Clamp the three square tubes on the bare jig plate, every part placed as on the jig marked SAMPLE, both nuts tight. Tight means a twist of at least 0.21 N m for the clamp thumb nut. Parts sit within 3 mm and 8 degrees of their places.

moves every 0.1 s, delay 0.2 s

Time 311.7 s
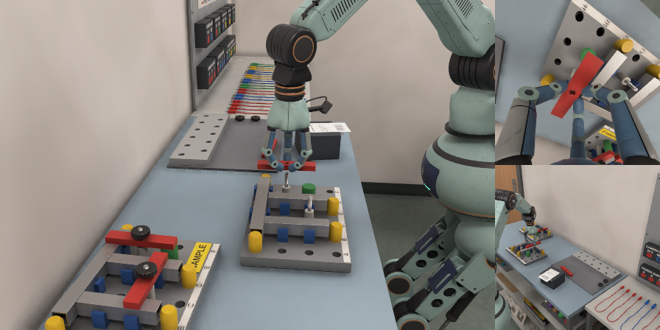C525 R522601476500600504490504401022t500474647i511509645m487510644e587496513

hold
Ri498492497m502495498
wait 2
R500502500501500500500i495494497m503497498
R501505500502500501500
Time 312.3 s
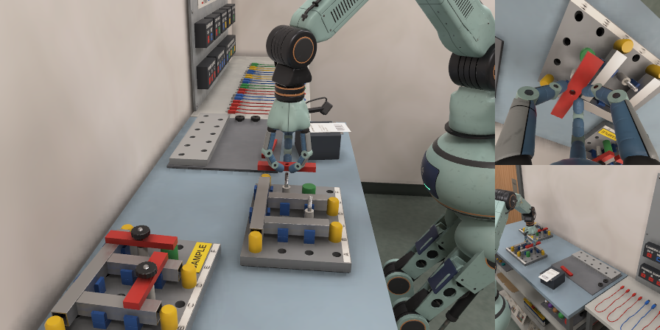C525 R522601476500600504490504401022t500474647i511509645m487510644e587496512

R501506500
R501506500
R500507501
R500508501
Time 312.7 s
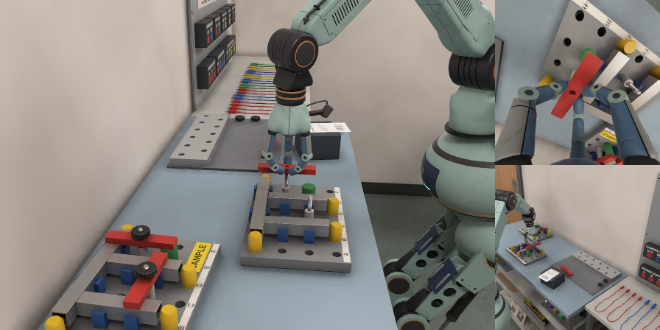C525 R522603476499600506490506401022t500474647i511510645m487510644e587497512

R500509500
R500509500
R500510500
R500509500
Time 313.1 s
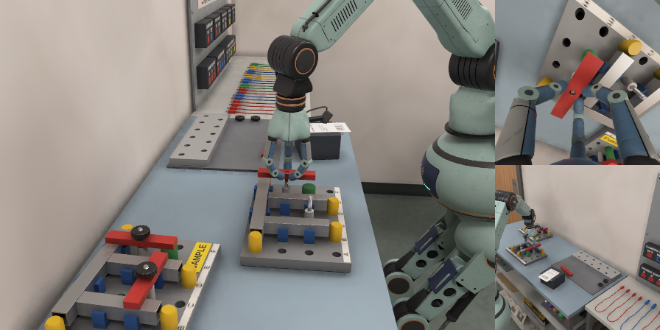C525 R522607477499600506490506401022t500474647i511510645m487510644e586498511

R500507500
R500504500
R500502500
hold
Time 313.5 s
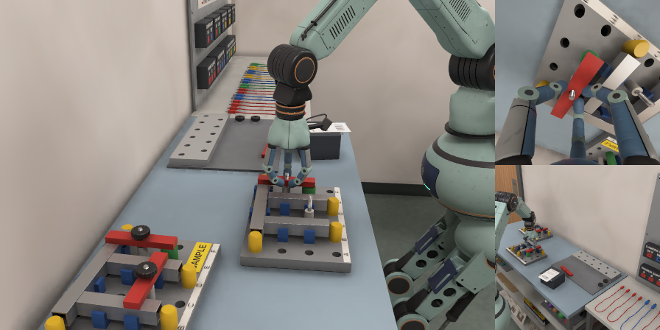C525 R522610477499600506490506401022t500474647i511510645m487510644e585500510

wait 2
R500500500t500504499i498497499m501498500
Rt500501500i499500500m501500500
Rt500498500i502501500m498501500
Rt500496500i504502500m496502500
Rt500492500i513506501m490504501
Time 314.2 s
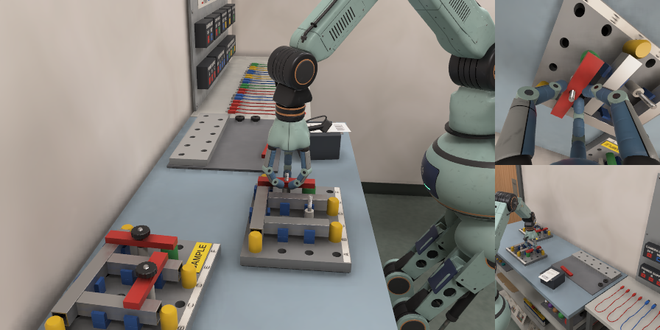C525 R522611477499600506490506401023t500473647i511511645m487510644e584500510

Rt500494500i515505501m489504502
Rt500500499i511503501m491503502
hold
R500498500m497501501
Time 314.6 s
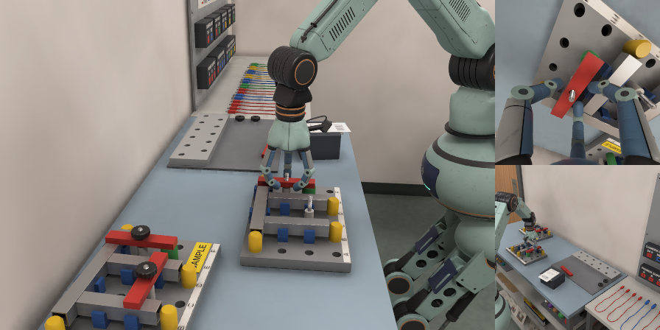C525 R522611477499600506490506401043t500466647i523515646m478514645e584500510

R500495500t500501500
R500489502500502500500
R499484506500504500500
R499483512500507500500
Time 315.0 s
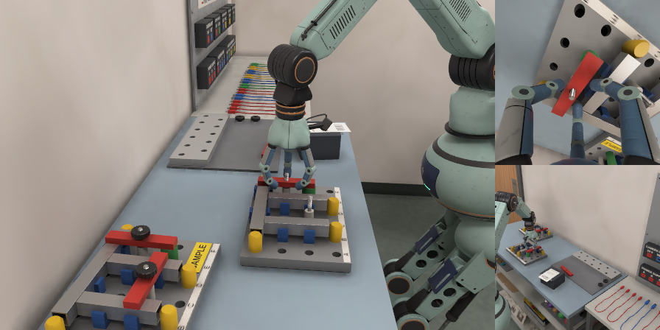C525 R522610477499600506489506401045t500469646i526516646m474515647e585500511

R498486519500510501500
R498488525500514501500
R498491529499517501500
R497493531499518501500
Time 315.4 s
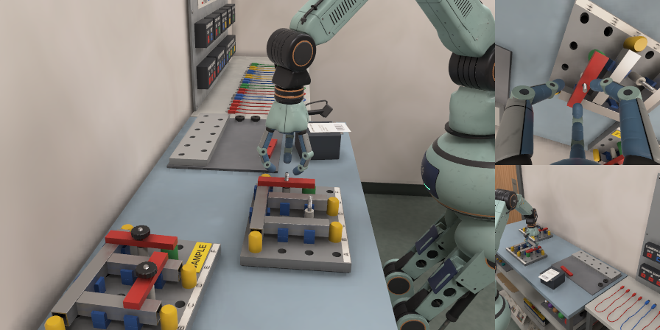C525 R522603483499600506477505403045t500469646i526516646m474515647e587496514

R497495532499518500500
R497497532500518500500
R497498532500518501500
R498499532500518501500
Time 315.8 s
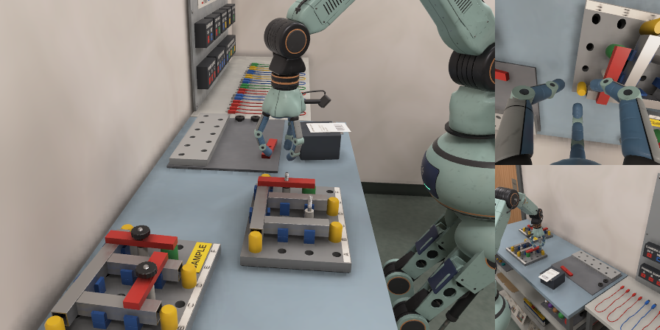C525 R521600497499600504452503412045t500469646i526516646m474515647e589492521

R498500532499518501500
R497500532499518501500
R497501533500519500500
R497502532500519500500
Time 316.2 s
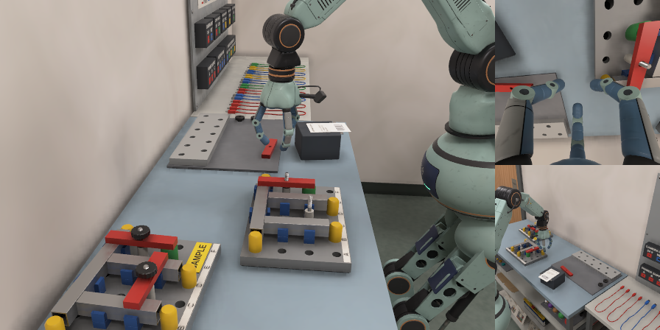C525 R519600511499600503430501429045t500469646i526516646m474515647e590490528

R497503532500518501500
R498503532500518501500
R498503532499518500500
R497504532499518500500
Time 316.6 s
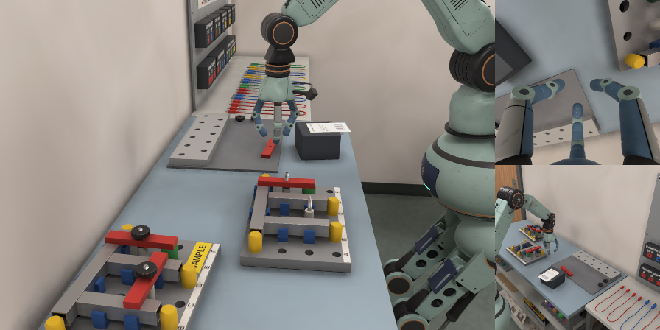C525 R518601525499600503413500451045t500469646i526516646m474515647e590489533

R497506532500518500500
R497507531500518500500
R497508532500518501500
R498509532500518501500
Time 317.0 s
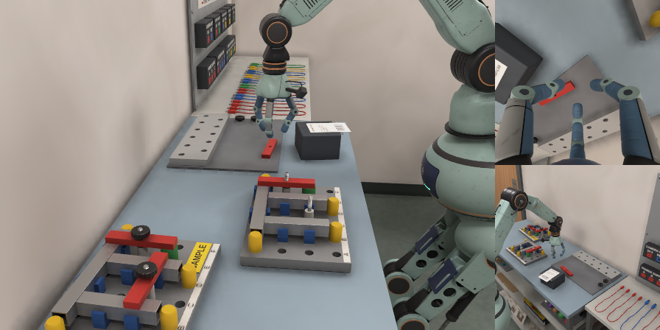C525 R517603539499600502403500477045t500469646i526516646m474515647e589490539

R498510533500519500500
R497512530500518500500
R498515526500515500500
R498515521500511500500
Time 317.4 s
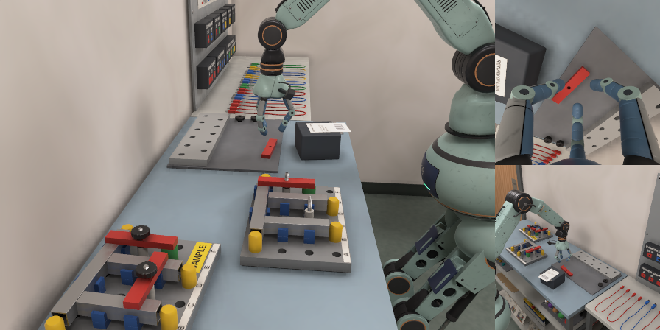C525 R516607553499600501400499505045t500469646i526516646m474515647e586492545

R499516516500509501500
R499514509500506501500
R500510503
R500506501
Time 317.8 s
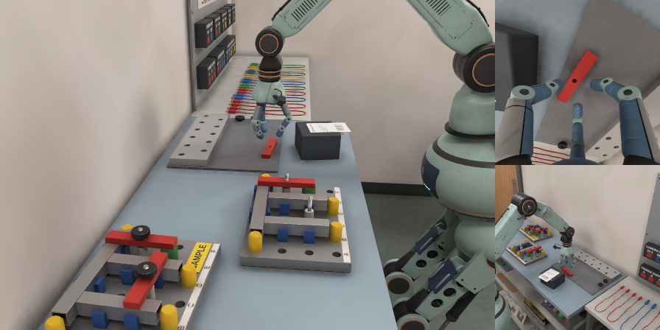C525 R516614561499600501402499521045t500469646i526516646m474515647e583496549

hold
R500501500
hold
hold
hold
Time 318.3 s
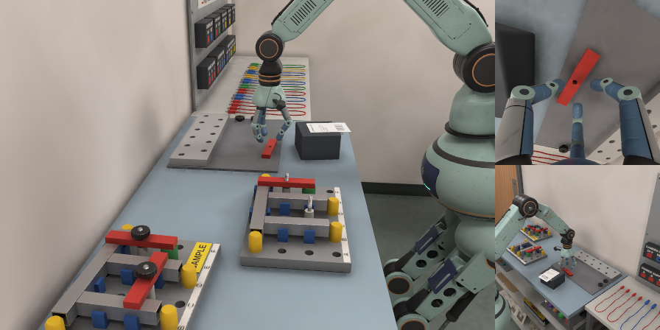C525 R516616561499600501402499522045t500469646i526516646m474515647e582497550

R499503500
R499506499499500500500
R499508499
R500508500
R500510500
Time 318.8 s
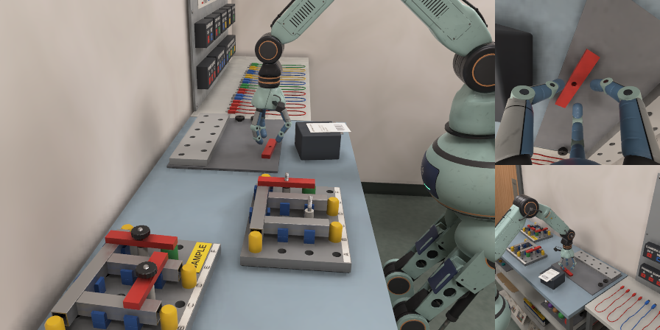C525 R515618561499600500402499522045t500469646i526516646m474515647e581498550

R500511500
R500509500
R500507500
R500505500
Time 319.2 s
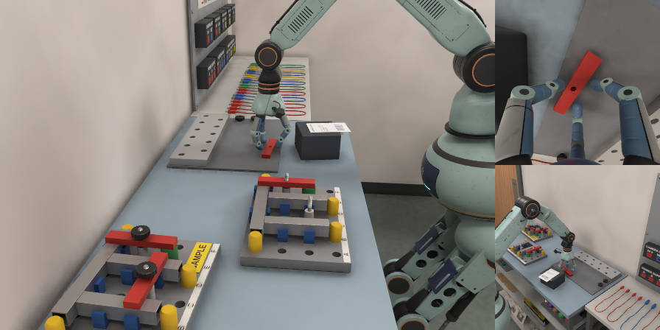C525 R515622561499600500402499522045t500469646i526516646m474515647e579500550

R500503500
hold
hold
Rt500504500i497497500m504497500
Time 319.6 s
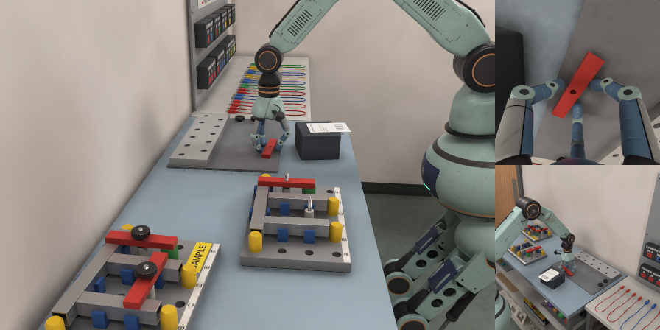C525 R515624561499600500402499522045t500469646i526516646m474515647e578501551

hold
Rt500505500i496498500m505497500
Rt500504500i496498500m505497500
Rt500504500i496498500m505497500
Rt500499500i496498500m505497500
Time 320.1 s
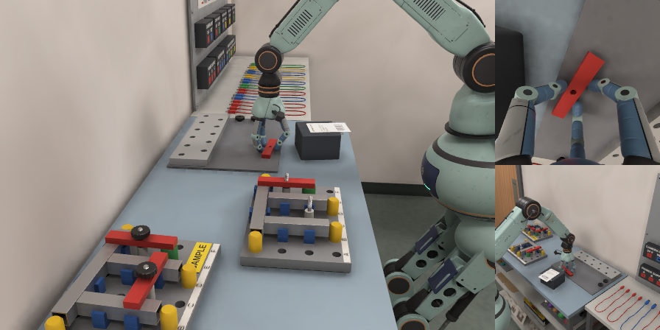C525 R515624561499600500402499522037t500473646i523513646m477513647e578501551

Ri496497500m500500499
Ri496497500m500500499
Ri496497500
Ri495497500
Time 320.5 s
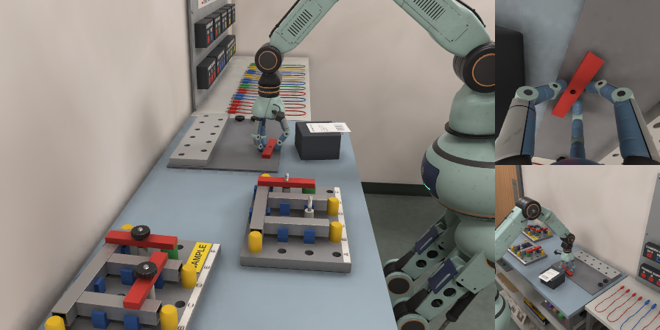C525 R515624561499600500402499522032t500473647i519511647m480512647e578501551

Rt500503499i498498498m502498499
Rt500506498i494496496m507496497
Rt500509497i492494495m510494496
R500498500m507495497
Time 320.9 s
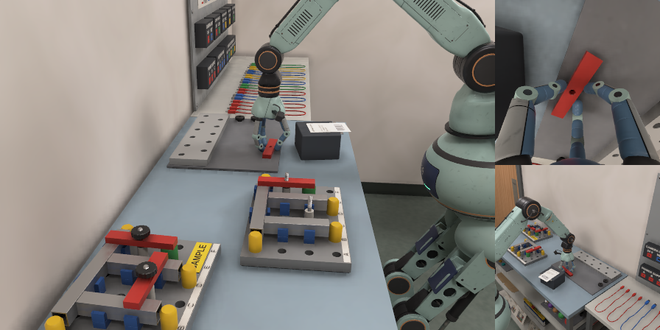C525 R515624561499600500402499522030t500473647i516510647m481511646e578501551

R500495500t500509497i495494497m504496498
R500491500m501496499
R500488499i497494498
R500483496t500508497i497493498
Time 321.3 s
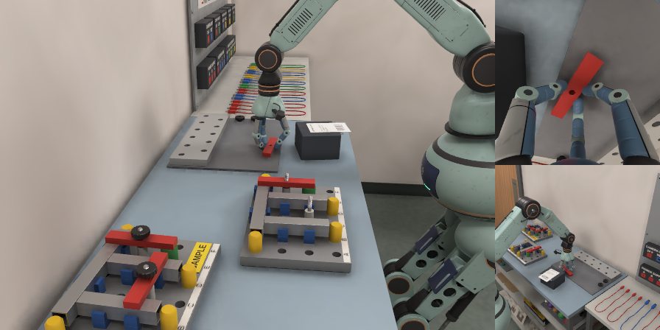C525 R515623561499600500402499522024t500474646i513509645m486510644e578501551

R501479492500499499500
R502475484
R503474476
R504473466500499500500i498492498m500495499
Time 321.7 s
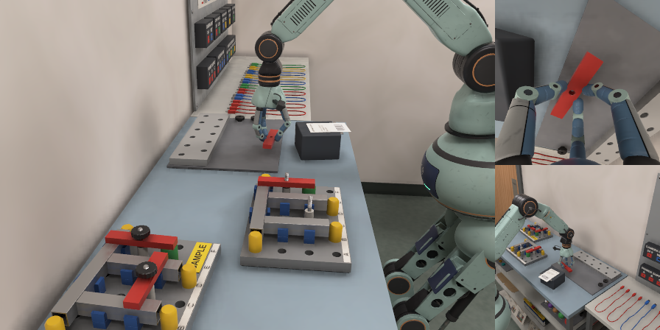C525 R516615559499600500402499521024t500474646i513509645m486510645e581497549

R506475458
R507479452500499499500
R507482450499498498500i494495497m505497498
R506485451
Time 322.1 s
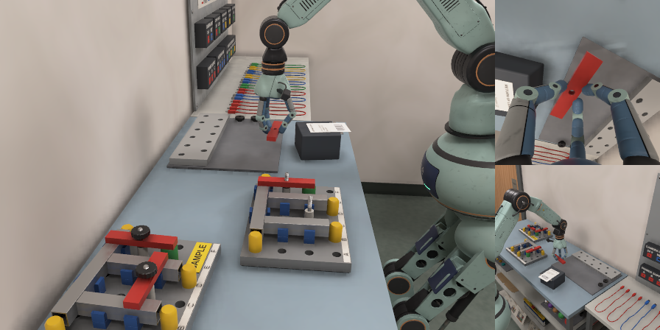C525 R518604543499600500402499520024t500473646i513509645m485509645e588491543

R506487450499499499500
R507490448500498499500
R507492449i496494497m501496498
R506493449499499499500
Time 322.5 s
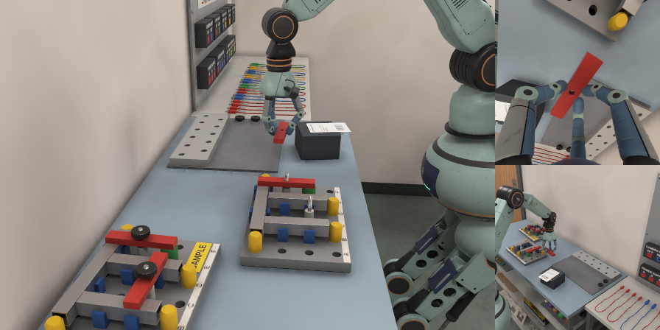C525 R520597521501600500402501518022t500474646i511509645m487509644e591488535

R506494449499498499500
R507496448499498499500
R507497448499499499500i498494497m501496499
R507499448499499499500
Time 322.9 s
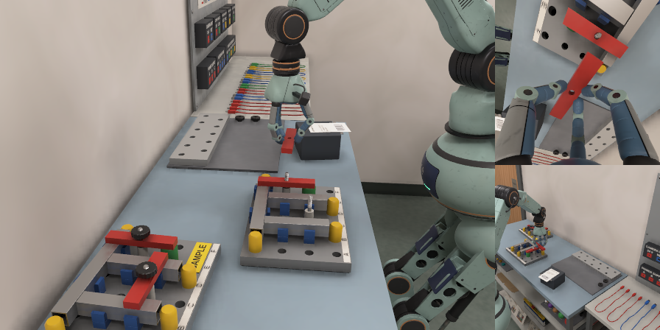C525 R523595498502600500401502515022t500473646i511509645m487509644e592488526

R507500448499498499500
R507502449499498499500
R507504450
R506507454499499499500
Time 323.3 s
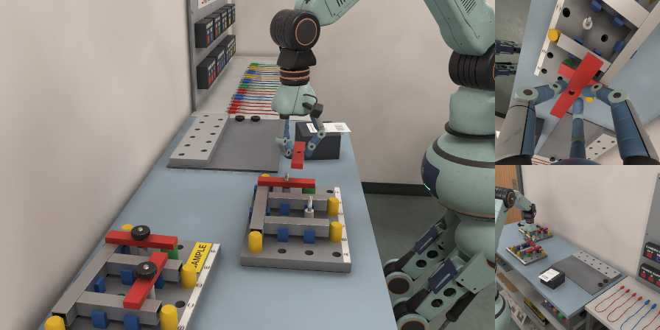C525 R526594475503600500401503513022t500473646i511509644m487509644e591492516

R505508462t500509497i499493498
R504509471499499500500
R503510480
R501509490
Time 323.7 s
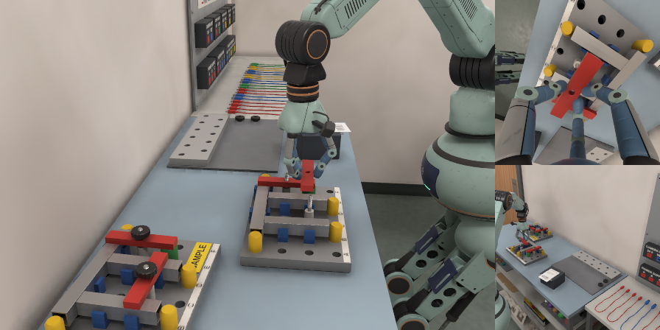C525 R529597457504600499401505512022t500473646i512509644m487509644e589498506

R500507496
hold
R500501500
Rm500496500
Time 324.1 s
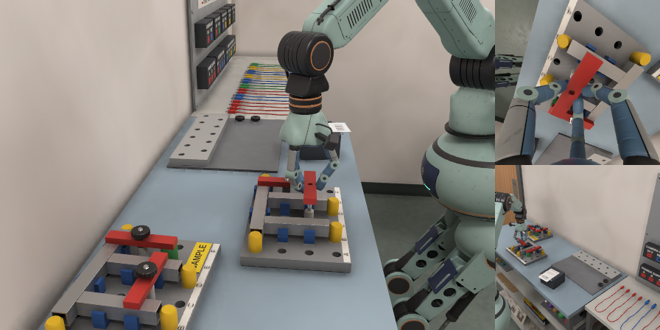C525 R529601453504600499401504511022t500473646i512509644m487509644e588501502

hold
hold
R501503499501499499500
R502506499
